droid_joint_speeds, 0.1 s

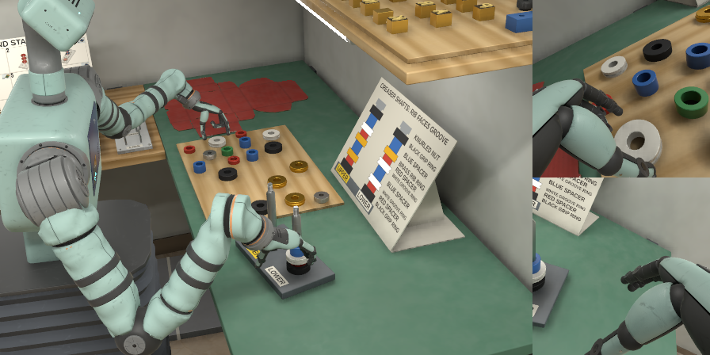R joints 21 13 11 129 77 -131 68, 440 -220 967, 0 34 -94, 100 0 0, 81, tips 13 -10 103, 18 89 104, 3 90 105. L joints 10 46 46 58 94 -94 -5, 368 647 841, 7 -37 -93, -98 -21 0, 43, tips 12 -2 105, 13 -77 106, 5 -37 62. Torso joints 272. Base. Camera 293 -1304 1765, 10 87 -49, 99 -15 -6

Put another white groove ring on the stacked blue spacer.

[0.00, 0.00, 0.00, 0.00, 0.00, 0.00, 0.00, 0.00, 0.000, 0.000, 0.000, 0.000, 0.000, 0.000, 0.000, 0.000, 0.000, 0.04, -0.03, -0.01, -0.14, -0.05, 0.10, -0.16, 0.52, 0.000, -0.010, 0.000, 0.000, 0.009, 0.000, 0.000, 0.000, 0.000, 0.000, 0.000, 0.000, 0.00]
